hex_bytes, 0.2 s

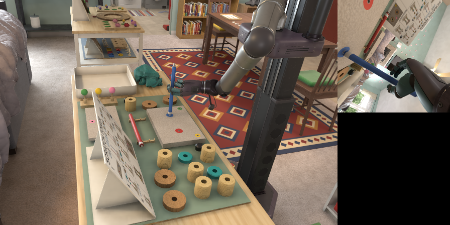R 61 574 1202, -76 8 64, -65 0 -76, 28, tips 15 24 124, 24 67 125, 6 68 125, -10 42 57, -22 41 53. Base. Camera 773, 4 51 86, 100 -8 0

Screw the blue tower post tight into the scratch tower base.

5FB8047DA7E18C47F6A3680080C8058008008008008008008007FF80F8057F8822800800800
